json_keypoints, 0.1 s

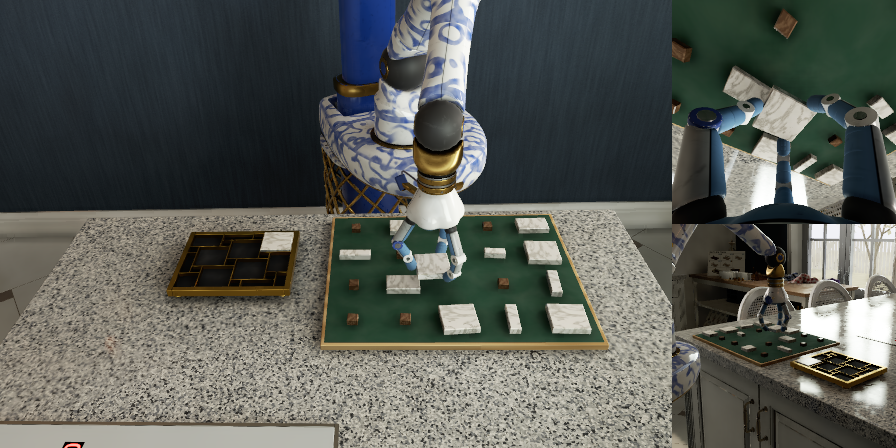R 516 -157 59, 1 0 -100, 31 95 0, 59, tips 0 -35 146, 34 18 146, -34 19 146. Base. Camera 1227 -547 694, -79 25 -56, 33 94 -5
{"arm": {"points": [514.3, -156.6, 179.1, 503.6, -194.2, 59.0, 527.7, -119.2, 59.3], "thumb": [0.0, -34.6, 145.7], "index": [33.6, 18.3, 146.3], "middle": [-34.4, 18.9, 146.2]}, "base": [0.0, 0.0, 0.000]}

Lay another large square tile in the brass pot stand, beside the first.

{"arm": {"points": [483.7, -197.4, 181.9, 475.0, -227.8, 61.8, 495.0, -167.2, 62.0], "thumb": [0.0, -26.6, 143.4], "index": [19.2, 11.4, 142.6], "middle": [-20.4, 12.8, 143.0]}, "base": [0.2, -0.2, 0.000]}
